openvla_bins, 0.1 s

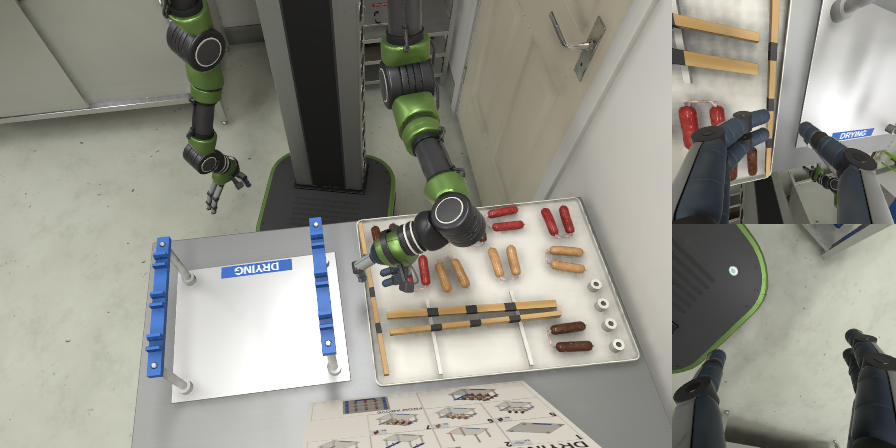R -338 -90 1621, -6 60 80, -69 55 -47, 126, tips 0 -75 146, 12 74 147, -12 74 147. L 78 105 1018, -27 51 82, -96 -3 -29, 31, tips 0 25 146, 12 -24 146, -12 -23 146. Base. Camera 1820, -6 -50 -87

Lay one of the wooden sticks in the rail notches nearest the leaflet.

128 128 128 128 128 128 255 128 128 128 128 128 128 128 128 128 128 130 133 128 126 128 62 128 128 128 128 128 128 128 128 128 128 128 128
